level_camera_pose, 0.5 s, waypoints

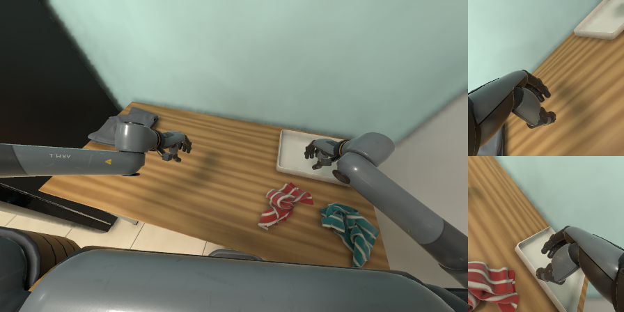R 298 492 333, -1 100 -1, -11 0 99, 32, tips 17 22 123, 26 71 125, 6 71 125, -15 71 121. L -201 490 363, -1 100 0, -41 0 -91, 32, tips 17 -22 124, 26 -71 125, 6 -71 124, -15 -71 121. Base. Head 4 54. Camera 1492, 0 81 59, 100 0 0
R575623333499600499489500599032t500500500i500500500m500500500r500500500 L450622341499600500459500409032t500500500i500500500m500500500r500500500 B500500500 E500500

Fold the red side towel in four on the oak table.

R574623333500600499489500599032t500499500i500501500r500501500 L449622341499600500459500409033t500501500i500499500m500500501 B505500399
